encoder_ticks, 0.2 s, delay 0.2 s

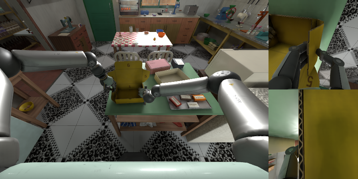R joints 84 26 -119 99 -27 -55 50, 660 -83 44, 78 5 -62, -5 100 2, 4, tips 0 -9 143, 23 13 144, 0 12 147, -23 13 146. L joints 105 35 -122 91 -51 11 63, 617 176 114, 15 -21 -96, -6 97 -23, 0, tips 0 15 142, 23 0 143, 0 -1 145, -23 -3 144. Torso joints 717. Base. Head 0 49. Camera 132 1 661, 66 0 -75, 0 -100 0
3002,2346,691,3171,1737,1420,2619,4,0,-9,143,23,13,144,0,12,147,-23,13,146,3245,2450,665,3088,1463,2174,2761,0,0,15,142,23,0,143,0,-1,145,-23,-3,144,717,0,0,2048,2047,2602

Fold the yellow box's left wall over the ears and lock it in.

3000,2342,679,3164,1761,1421,2614,0,0,10,133,23,12,144,0,-2,141,-23,-3,140,3243,2366,673,3063,1427,2161,2812,0,0,-2,134,23,7,140,0,10,139,-23,7,140,716,0,0,2048,2048,2602
